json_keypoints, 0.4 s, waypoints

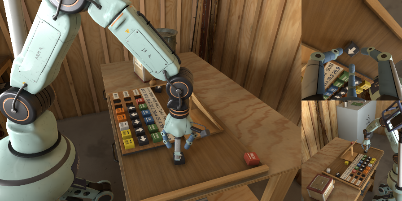R 407 -176 69, 1 0 -100, -100 -9 -1, 52, tips 0 -34 147, 30 17 147, -29 17 147. Base. Camera 200 -645 586, 21 82 -53, 96 -27 -4
{"arm": {"points": [405.9, -176.3, 189.2, 442.4, -172.6, 69.4, 370.7, -179.4, 69.0], "thumb": [0.0, -33.7, 146.7], "index": [29.6, 17.3, 146.9], "middle": [-29.4, 17.1, 147.1]}, "base": [0.0, 0.0, 0.000]}

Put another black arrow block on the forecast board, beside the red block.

{"arm": {"points": [404.8, -174.8, 169.5, 441.1, -171.1, 49.7, 369.8, -178.0, 49.3], "thumb": [0.0, -33.7, 146.6], "index": [29.7, 17.4, 146.8], "middle": [-29.5, 17.1, 147.1]}, "base": [-0.2, 0.0, 0.000]}
